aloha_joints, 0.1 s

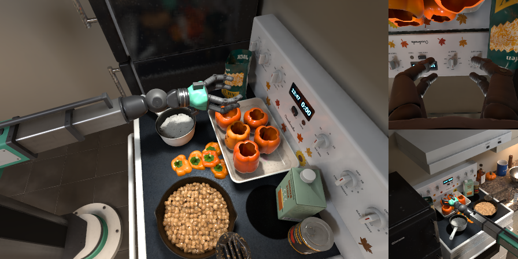R joints -6 122 119 -38 -9 -51, 1011 79 204, 99 1 -13, -1 100 1, 69, tips 18 -43 147, 18 42 147, -18 42 147, -18 -42 147. Torso joints 820. Camera 827 -377 683, 5 58 -81, 98 -20 -8
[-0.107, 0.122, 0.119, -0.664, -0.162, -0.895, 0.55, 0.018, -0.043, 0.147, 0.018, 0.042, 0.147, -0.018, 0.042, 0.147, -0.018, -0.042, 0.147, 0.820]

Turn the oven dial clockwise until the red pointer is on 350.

[-0.104, 0.128, 0.126, -0.879, -0.133, -0.687, 0.37, 0.018, -0.030, 0.147, 0.018, 0.030, 0.147, -0.018, 0.030, 0.147, -0.018, -0.030, 0.147, 0.820]
